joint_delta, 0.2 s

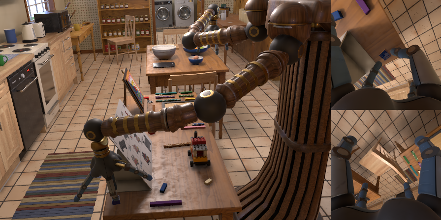R joints 32 76 69 96 -77 -112 -133, 259 -852 1074, 0 0 -100, 98 18 0, 195, tips 0 -110 179, 109 0 179, 0 109 179, -109 0 179. L joints 47 75 -94 55 83 -86 -66, 776 487 820, -14 -4 -99, -25 97 0, 44, tips 0 32 179, 146 0 157, 0 -32 178, -146 0 158. Torso joints 330. Base. Camera 510 1501 1598, 5 -92 -39, -100 -3 -4

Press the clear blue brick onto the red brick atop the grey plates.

Rt500500500i500500500m500500500r500500500 L495498500498498501501501t500500499i500500500m500500500r500500501 B500500500
